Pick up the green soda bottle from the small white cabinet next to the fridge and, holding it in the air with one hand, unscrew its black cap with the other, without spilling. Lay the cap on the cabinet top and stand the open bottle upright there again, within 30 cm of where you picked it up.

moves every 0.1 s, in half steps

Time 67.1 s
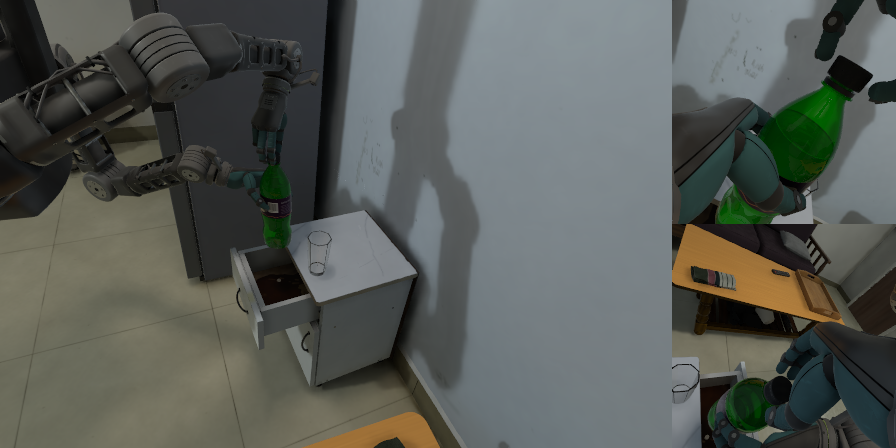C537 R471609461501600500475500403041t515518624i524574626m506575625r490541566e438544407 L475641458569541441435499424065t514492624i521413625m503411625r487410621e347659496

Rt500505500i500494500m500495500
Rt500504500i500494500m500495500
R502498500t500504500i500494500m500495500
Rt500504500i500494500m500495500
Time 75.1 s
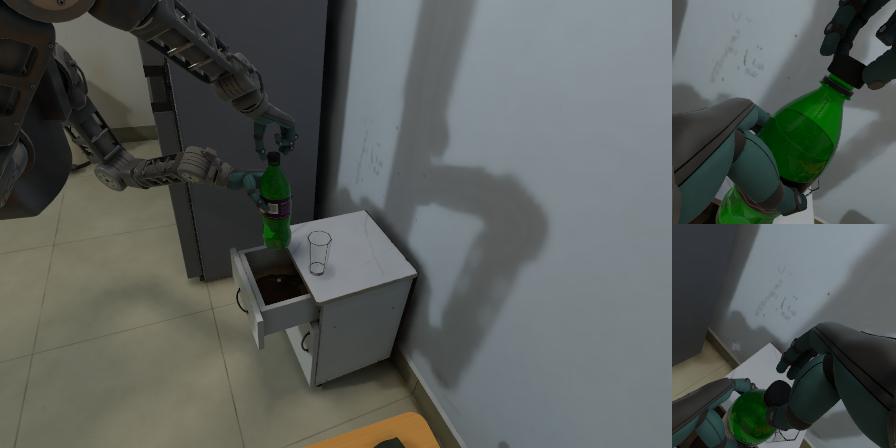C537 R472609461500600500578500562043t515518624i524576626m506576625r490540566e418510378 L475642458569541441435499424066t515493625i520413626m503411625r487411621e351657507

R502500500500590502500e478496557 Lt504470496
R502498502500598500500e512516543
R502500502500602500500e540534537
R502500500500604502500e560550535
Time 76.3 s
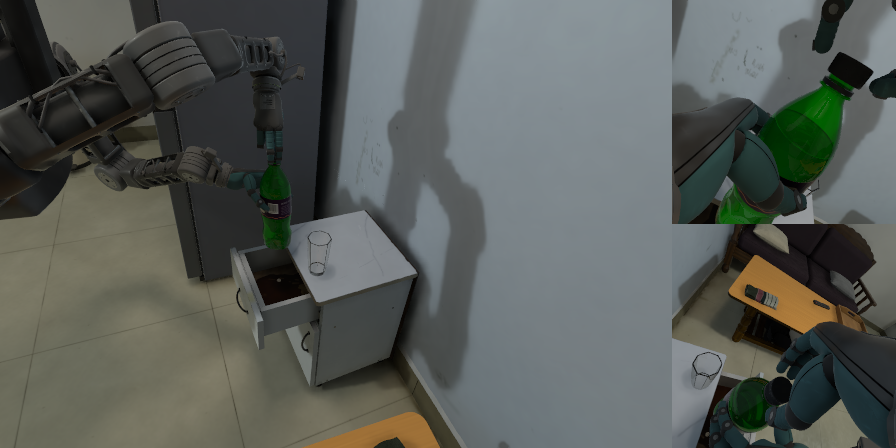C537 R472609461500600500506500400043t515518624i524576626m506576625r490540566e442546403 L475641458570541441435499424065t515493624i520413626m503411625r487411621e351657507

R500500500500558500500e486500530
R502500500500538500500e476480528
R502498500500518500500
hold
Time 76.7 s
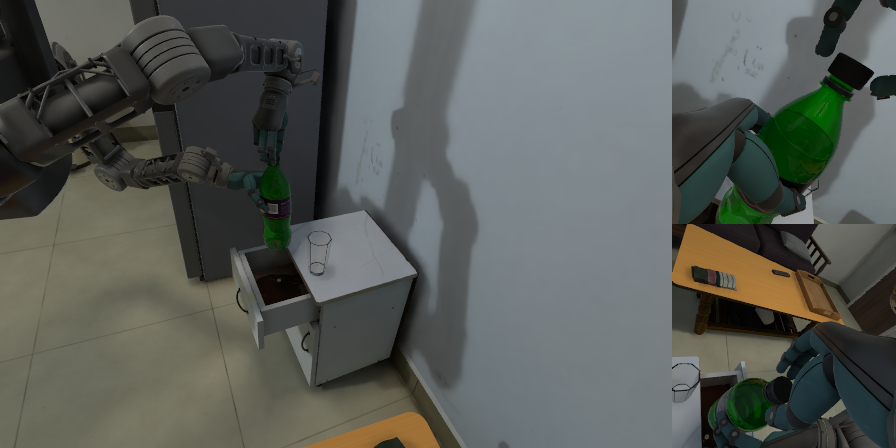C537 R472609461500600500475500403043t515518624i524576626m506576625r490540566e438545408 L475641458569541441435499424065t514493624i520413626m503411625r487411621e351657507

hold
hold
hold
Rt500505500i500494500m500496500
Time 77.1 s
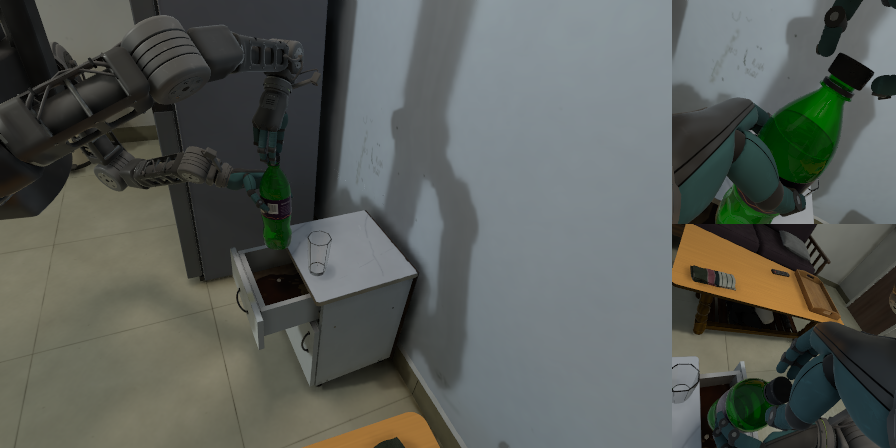C537 R472609461500600500475500403043t515518624i524576626m506576625r490540566e438545408 L475642457569541441435499424065t514493624i520413626m503411625r487411621e351657507

R500498502m500495500
Rt500505500i500494500m500495500
Rt500505500i500494500m500495500
Rt500504500i500494500m500495500
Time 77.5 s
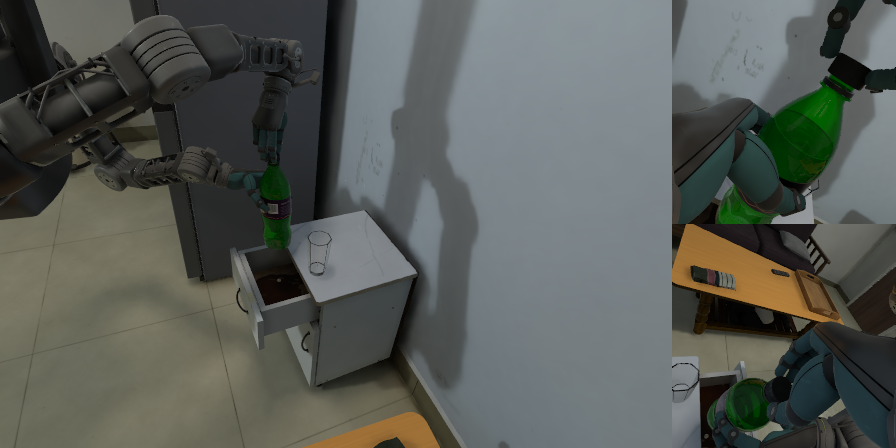C537 R471609461500600500475500403031t515523625i524569626m506570625r490540566e438545408 L475642458569541441435499424065t514493624i520413626m503411625r487411621e351657507

R502500500t500504500i500494500m500495500
Rt500505500i500498500m500495500
Rt501507498i499496498m500498499
Rt502520494i498490497m499492497r500500497
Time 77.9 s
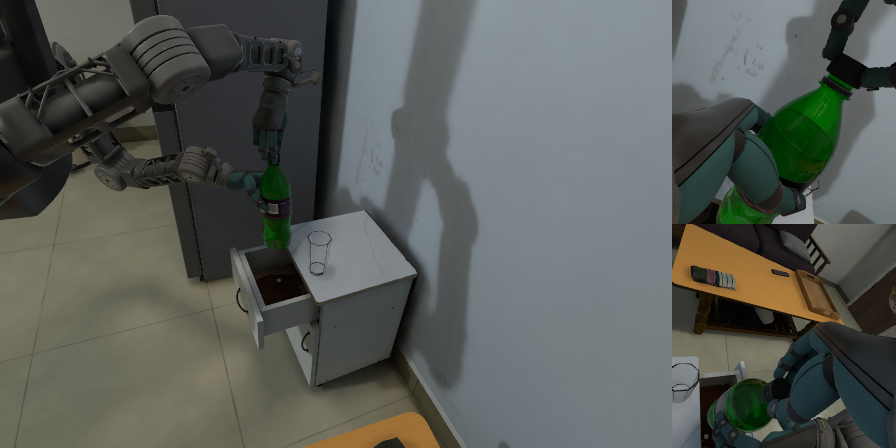C537 R471609461500600500475500403025t515526625i524565626m506567626r490540566e438545408 L475642458569541440435499424065t514492624i520413626m503411625r487411621e351657507

R502500500500498500500t503531488i498484494m499486493
R502500500500484500500t503532487i498482494m499485493r500500497 Lt505471496
R500500500500468500500t503532487i497481493m500484493r500500497e505498485
R500500498500446500500i497482494r500500497e519506469
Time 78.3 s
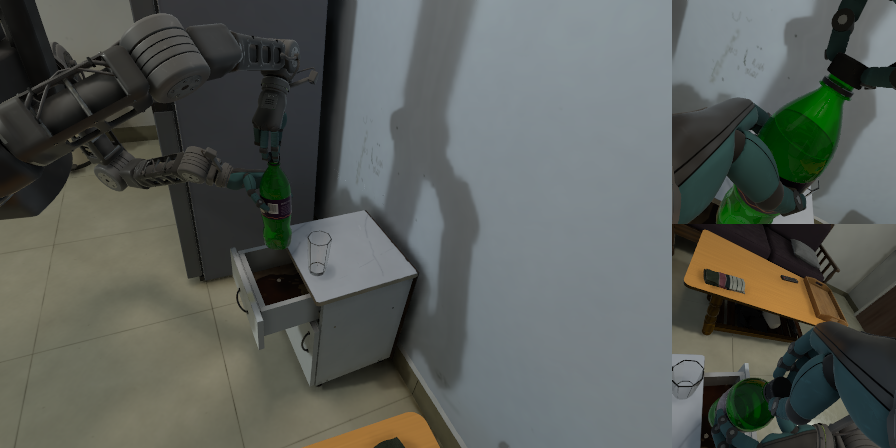C537 R471609461500600500487500401022t515528624i524564625m506566625r490540562e439544406 L475641458569540441435499424065t515493624i520413626m503411625r487411621e351657507

R502500498500428498500r500500497
R502498500500408498500r500500497 L502496500
R502498502500394498500
R500500500500388500500r500501498
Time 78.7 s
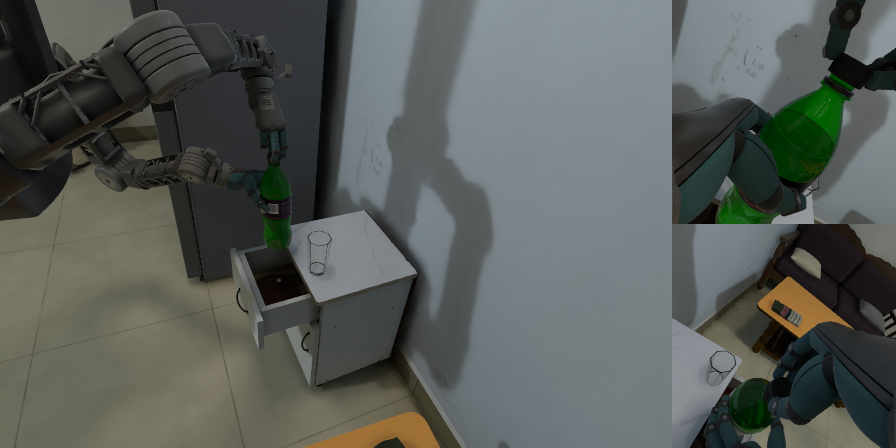C537 R472609461500600500549500413022t515528624i525564625m506566625r490540558e441540397 L475642458570541441435499424065t515492624i520413626m503411625r487411621e351657507

R500500500500388500500
R502500498500388498500
R502498500502388498500r500501499
R502498500502388500500
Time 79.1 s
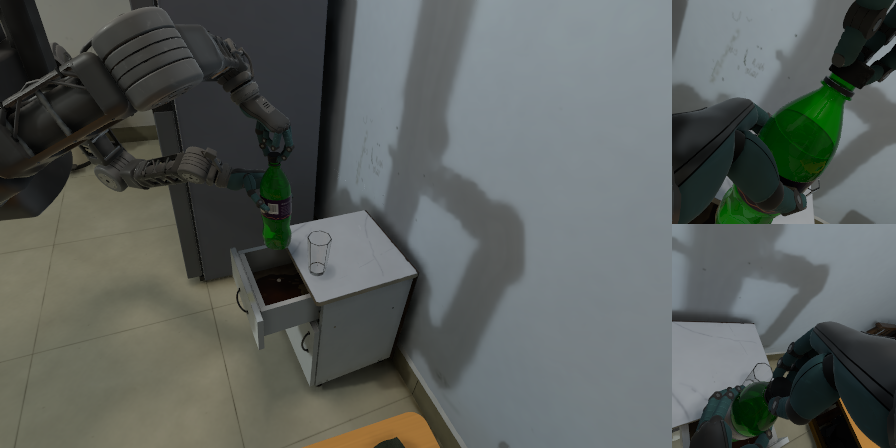C537 R471609461500600500597500476022t515528624i525564625m506566625r490542557e444537378 L475642458569541441435499424065t515492624i520413626m503411625r487411621e351657507

R502498500500388500500e512518392
R502500498500388498500r499501499 L500498500
R502500498502392498500e507538407
R504500499502402500500
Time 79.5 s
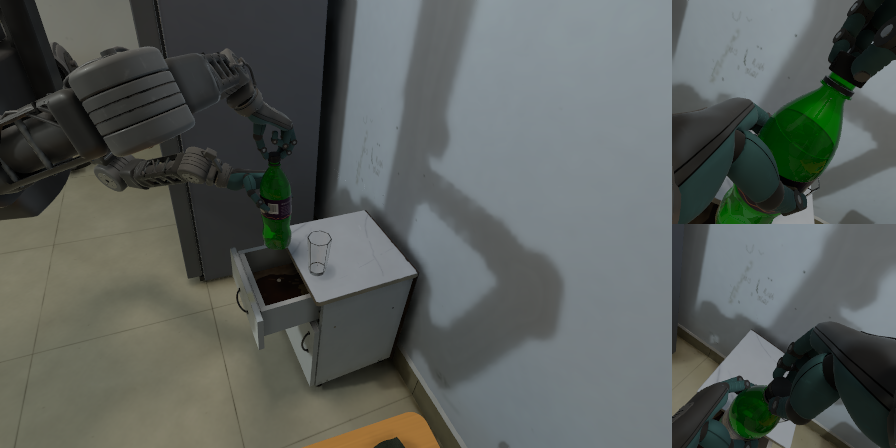C537 R471609461500600499584501555022t515528624i525564626m506566625r489543556e446543357 L475642457569541441435499424065t515492624i520413626m503411625r487411621e351657507

R504498501502412500500
R506498501502416500500
R506498501502418498500
R506500501502420498500e520576490
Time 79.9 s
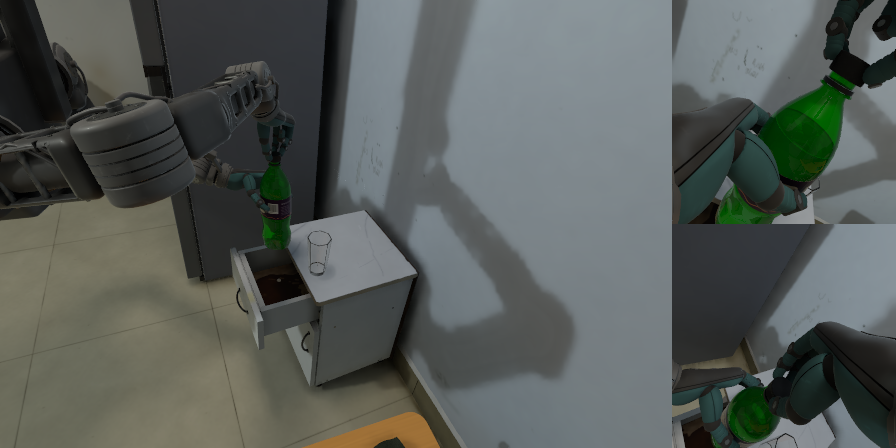C537 R471609461500600499535501594022t515529624i525564626m506566625r489543556e448554348 L475642458570541441435499424065t516492624i520413626m503411625r487411621e351657507

R504500501500418500500
R502500500500414500500i496481493
R502500502502408500500 L502496502t502471496
R502500500500400502500
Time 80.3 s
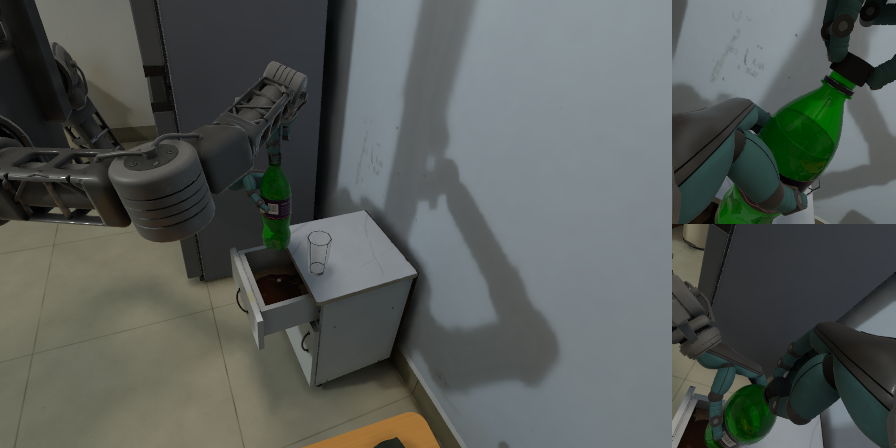C537 R472609461501600499474501597022t516529624i525565626m506567625r489543556e453568353 L475642458569541441435499424065t516492624i520413626m503411625r487411621e351657507

R500500502500392502500
R499500504500386502500e511516608
R499500504500384500500
R500500502500384500500
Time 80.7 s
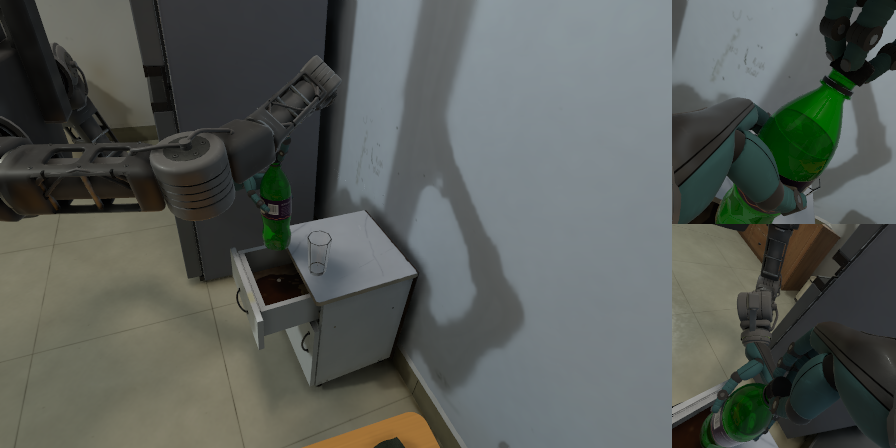C537 R472609461501600500413501549022t515529624i525565626m506567625r489543556e455572373 L475642458569541441435499424065t515492624i520413626m503411625r487411621e351657507

R498502502498388502500e482490617 L500496500
R498502502498404502500e478472598
R498500502498422500500e475448573
R498498500498438498500e474434556
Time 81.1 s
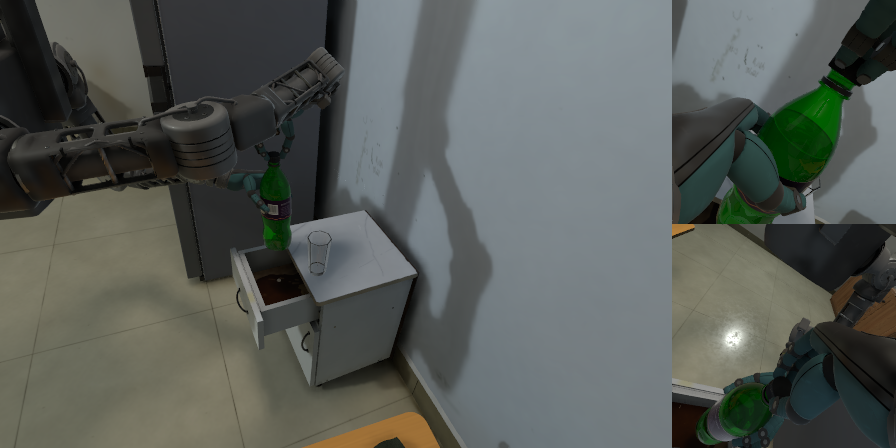C537 R471609461500600501402500481022t515529624i525565626m506567625r489543556e452567393 L475642458569541441435499424065t514492624i520413626m503411625r487411621e350657507

R500498500498450498500e470434545
R502494500498468500500e475452534
R502488500500486500500
R502488500500496500500e493484507
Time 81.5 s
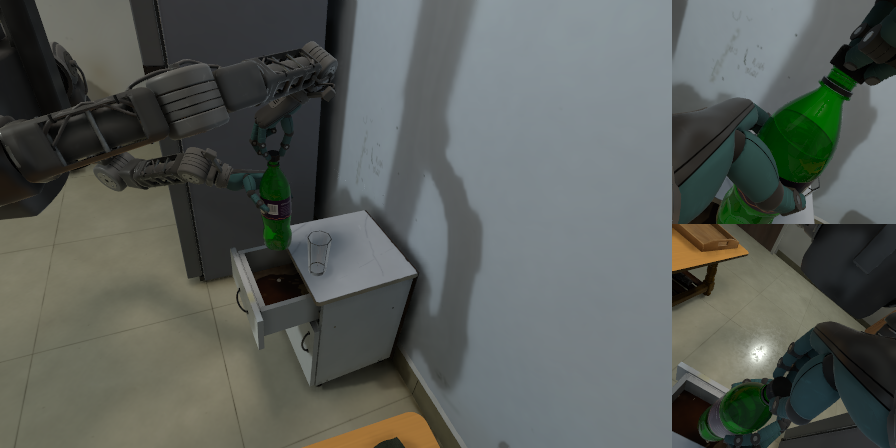C537 R471608461500600500410500457022t515529624i525564626m506567625r489543556e447557400 L475642458569540440435499424065t514492624i520413626m503411625r487411621e350657507

hold
Rt502523492i497484495m500487495
Rt502521493i497485495m500488495
hold
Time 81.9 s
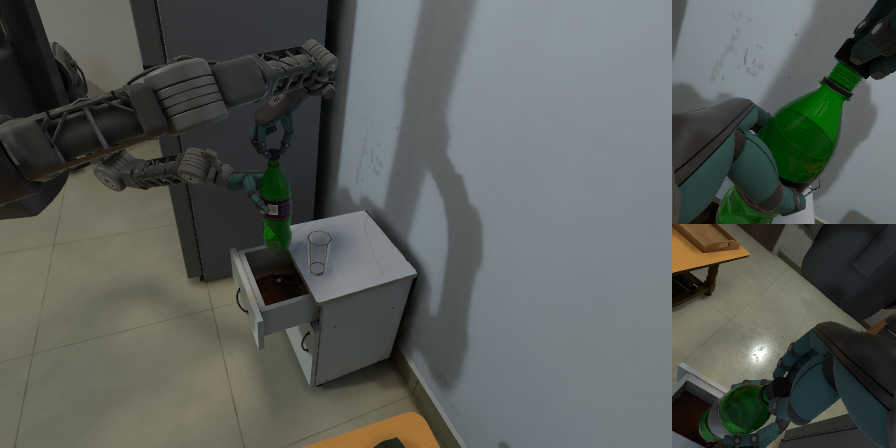C537 R471607461500600500410500457022t515528624i525564626m507566625r489543556e446556401 L475642457569541441435499424065t514492624i520413626m503411625r487410621e350657507

Ri497486495m499489496
hold
R502502498 L504496501
hold
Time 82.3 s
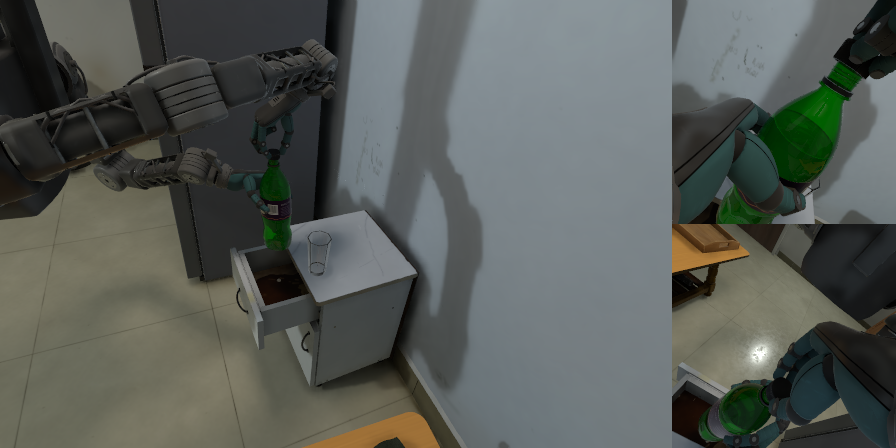C537 R471608461500600500410500457022t515527624i524564625m506566625r489543556e447556400 L475642457569541441435499424065t514492624i520413626m503411625r487410621e351657507

hold
hold
R502490500 L500494502
R502480500e491480506
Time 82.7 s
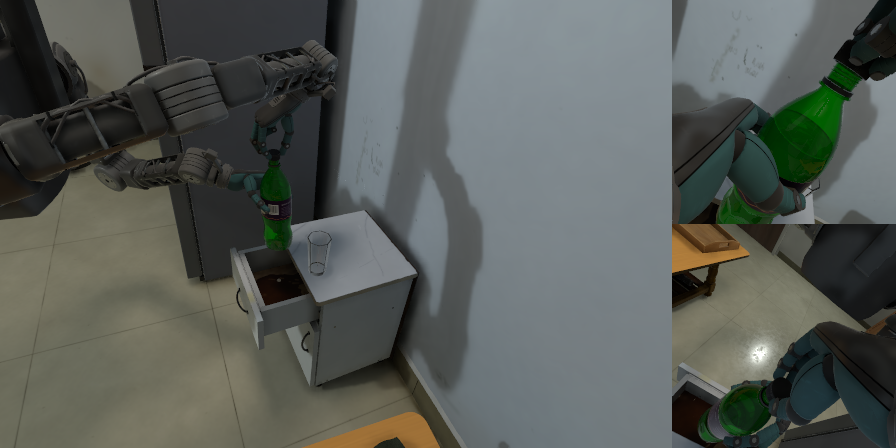C537 R471607461500600500410500457022t515527624i524564625m506566625r489543556e447556400 L475642458569540441435499424065t514492624i520413626m503411625r487410621e351657507

R502472502e482468511
R502472502500508500500e485472505
R500482500500544500500e511496467
R502494498500582500500e536520424
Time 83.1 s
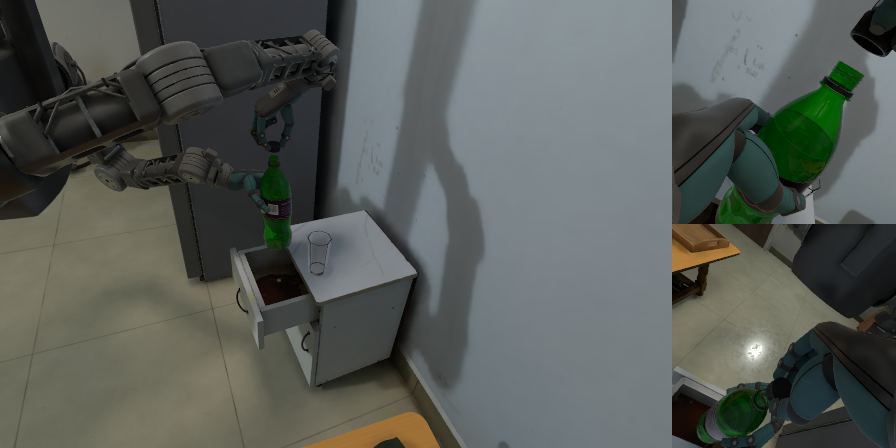C537 R471602461500600500405500469022t515527624i524564625m506566625r489543556e445551399 L475642458569541441435499424065t514492624i520413626m503411625r487410621e351657507

R505500497500604502500t503525492i497486495m500489496e544536393
R503500496500610502500t503528490i497484495m500487495e537536379
R502498498500610502500t504531488i497483494m500486494e525534377 Lt505471496
R504498499502604500500t504532487i497482493m500485494
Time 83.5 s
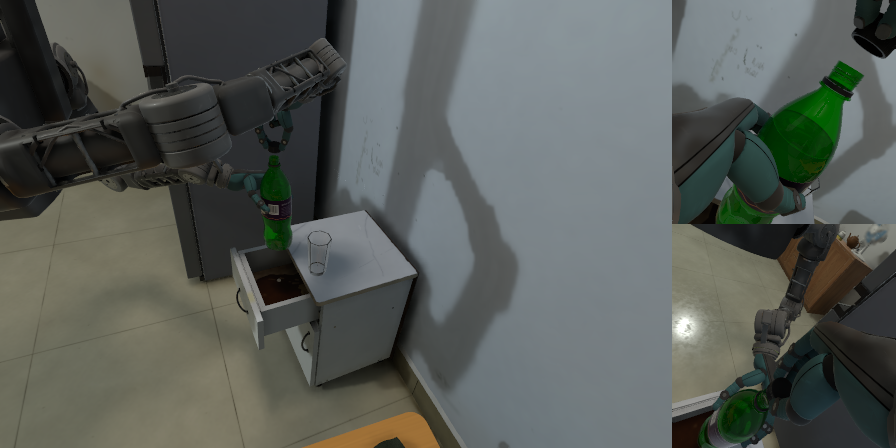C537 R472602461500600499410501543022t515527624i524564626m506566625r489543556e453558376 L475642457569541441435499424065t514492624i520413626m503411625r487410621e351657507

R529498489502576500500
R557498479502546500500
R582500470502534500500
R593502466502534500500
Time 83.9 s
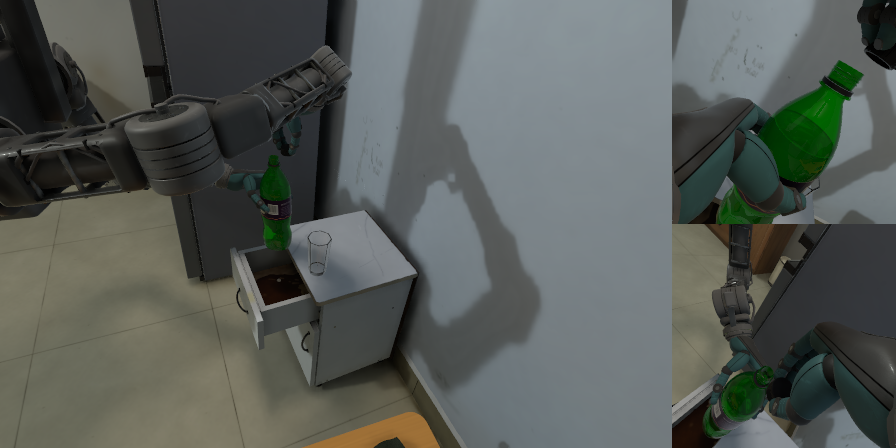C537 R482602457500600500436500577022t515528624i523564625m507566625r489543556e453560365 L475642458569541441435499424065t515492624i520413626m503411625r487411621e351657507

R597508463500536500500
R595520462500538500500
R591536463500538500500e503514496
R586548466500538498500
